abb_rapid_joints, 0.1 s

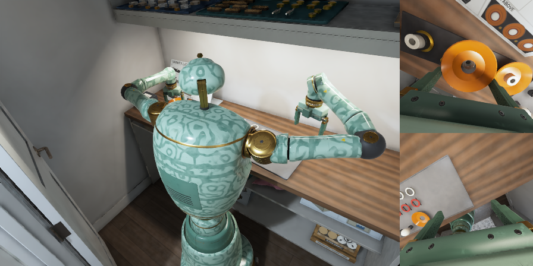R joints 127 74 -97 124 -118 129 -153, 370 -335 1087, -2 0 -100, -39 -92 1, 110. L joints 103 78 -97 92 124 -104 61, 455 499 952, 0 -1 -100, 26 -97 1, 108. Torso joints 297. Base. Camera -541 -443 1772, 62 48 -63, 54 -83 -10
T_ROB_R: MoveAbsJ [127.0,74.4,-97.1,123.9,-118.2,129.4,-152.5], vmax, fine, tool0;
T_ROB_R: g_MoveTo 110.0;
T_ROB_L: MoveAbsJ [102.6,78.0,-97.3,91.8,124.1,-104.3,61.5], vmax, fine, tool0;
T_ROB_L: g_MoveTo 107.6;
Set_torso [297.2];
Set_base [0.0,0.0,0.0];

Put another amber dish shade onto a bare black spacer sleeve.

T_ROB_L: MoveAbsJ [101.5,77.8,-97.4,91.6,123.0,-102.4,60.6], vmax, fine, tool0;
T_ROB_L: g_MoveTo 98.1;
Set_base [0.0,0.1,0.0];
